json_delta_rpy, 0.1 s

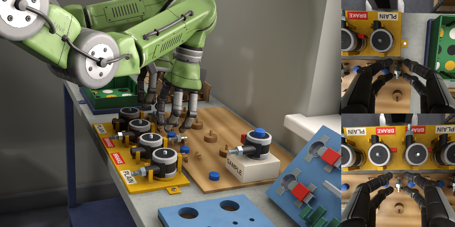R 422 -7 55, -18 -1 -98, 0 100 -1, 22, tips 18 -19 147, 18 19 146, -18 19 147, -18 -19 146. L 423 158 52, -18 0 -98, 1 100 0, 22, tips 18 19 147, 18 -19 146, -18 -19 147, -18 19 146. Base. Camera 60 -878 442, 35 86 -36, 93 -36 5

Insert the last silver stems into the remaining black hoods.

{"right": {"position": {"x": -0.1, "y": 0.0, "z": -1.1}, "rotation": {"roll": 0.0, "pitch": 0.1, "yaw": 0.2}}, "left": {"position": {"x": -0.2, "y": -0.1, "z": -0.6}, "grip": 0.18}}
